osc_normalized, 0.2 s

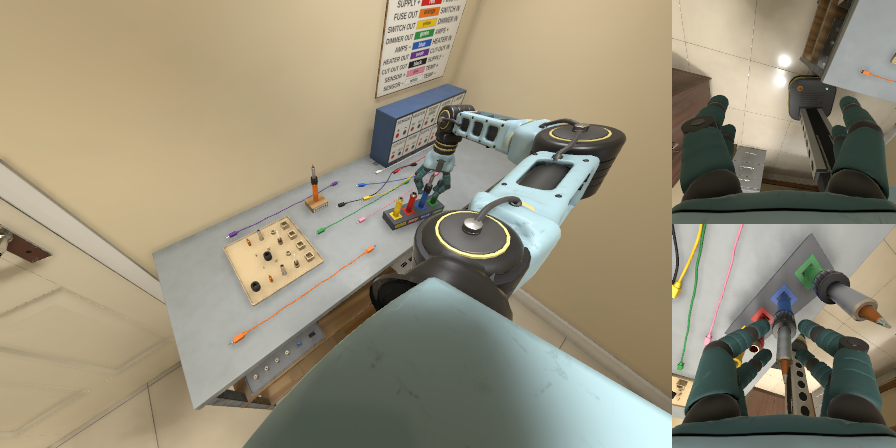R 212 -692 134, -4 9 -99, -95 -32 0, 28, tips 19 -22 131, 19 22 131, -19 22 131, -19 -22 131. L 391 268 328, 0 0 -100, 0 -100 0, 112, tips 19 66 131, 19 -66 131, -19 -66 131, -19 66 131. Base. Head -52 50. Camera 100 -62 620, 40 -51 -76, -78 -62 0

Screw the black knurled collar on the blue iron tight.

[-0.006, -0.004, 0.001, 0.001, 0.000, 0.098, 0.69, 0.000, 0.019, -0.003, 0.000, -0.015, 0.000, 0.000, -0.017, 0.000, 0.000, 0.014, 0.000, 0.000, 0.000, 0.000, 0.000, 0.000, 0.000, -1.00, 0.000, 0.000, 0.000, 0.000, 0.000, 0.000, 0.000, 0.000, 0.000, 0.000, 0.000, 0.000, 0.000, 0.000, 0.000, 0.000, 0.000]
